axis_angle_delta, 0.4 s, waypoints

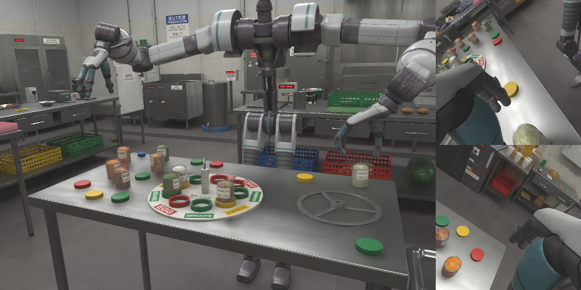R 617 -520 329, 0 0 -100, 100 0 0, 119, tips 21 -14 152, 30 130 154, 6 130 155. L 481 444 126, 1 1 -100, 3 100 1, 81, tips 21 -7 153, 30 -108 155, 6 -108 155. Base. Camera 1666 423 445, -89 -37 -25, -38 92 -3

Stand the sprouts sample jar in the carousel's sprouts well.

right position: 0.1 0.0 0.0; rotation: -0.66 0.75 0.05 0.1; middle: 0.0 0.0 0.0
left position: -0.6 0.8 -0.9; rotation: 0.00 0.19 0.98 0.1; gripper: 8.1; thumb: 0.0 0.0 0.0; index: 0.0 0.0 0.0; middle: 0.0 0.0 0.0
